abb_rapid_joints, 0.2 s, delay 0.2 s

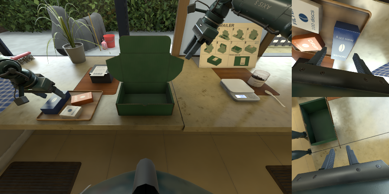R joints 108 31 -92 57 -64 88 -59, 605 -179 1146, 11 38 -92, 99 -6 10, 35. L joints 107 74 -112 96 -95 62 -157, 519 433 981, 40 0 -92, 2 100 0, 80. Torso joints 403. Base. Head 0 42. Camera 113 0 1338, 74 0 -67, 0 -100 0
T_ROB_R: MoveAbsJ [107.7,30.9,-92.3,56.7,-63.9,87.5,-59.5], vmax, fine, tool0;
T_ROB_R: g_MoveTo 35.0;
T_ROB_L: MoveAbsJ [106.9,74.1,-111.7,96.2,-95.1,62.3,-157.5], vmax, fine, tool0;
T_ROB_L: g_MoveTo 80.4;
Set_torso [402.8];
Set_base [0.0,0.0,0.0];
Set_head [0.0,41.9];

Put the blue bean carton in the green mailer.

T_ROB_R: MoveAbsJ [107.7,31.0,-92.3,56.8,-63.9,87.5,-59.5], vmax, fine, tool0;
T_ROB_L: MoveAbsJ [103.6,73.7,-112.6,95.7,-96.4,58.7,-156.8], vmax, fine, tool0;
T_ROB_L: g_MoveTo 75.9;
Set_base [0.0,-0.2,0.0];
